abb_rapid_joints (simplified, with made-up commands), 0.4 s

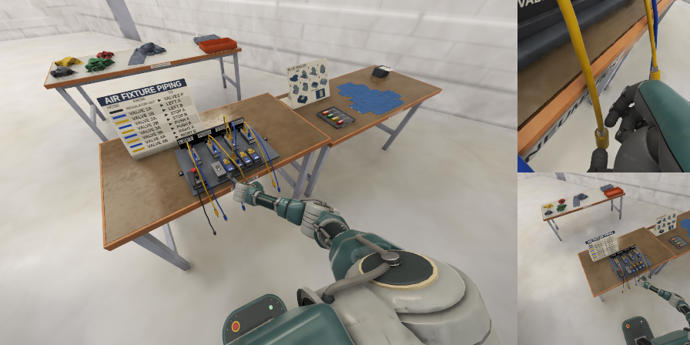R joints 34 22 -58 63 1 -71 121, 599 -189 780, 23 12 -97, 37 -93 -2, 14, tips 17 26 106, 17 68 108, 7 43 74, -10 41 66, -21 39 59. Torso joints 847. Base. Head -23 50. Camera 124 -33 1563, 59 -25 -77, -39 -92 0
MoveAbsJ [33.6,21.9,-58.0,63.3,1.5,-71.4,121.2], v10, fine, tool0;
g_MoveTo 14.3;
Set_thumb [17.4,26.3,106.0];
Set_index [17.3,68.0,107.9];
Set_middle [6.6,43.1,73.8];
Set_ring [-9.7,40.5,65.6];
Set_little [-21.2,38.9,59.1];
Set_torso [847.1];
Set_base [0.0,0.0,0.0];
Set_head [-22.8,50.4];

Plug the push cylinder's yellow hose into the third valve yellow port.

MoveAbsJ [34.0,21.4,-57.9,61.8,1.6,-70.5,120.8], v20, fine, tool0;
g_MoveTo 6.7;
Set_thumb [17.4,31.3,107.0];
Set_index [17.3,63.0,107.9];
Set_middle [6.6,43.2,73.9];
Set_ring [-9.8,40.5,65.4];
Set_little [-20.8,38.6,58.9];
Set_base [0.1,0.0,0.0];
Set_head [-22.7,50.3];
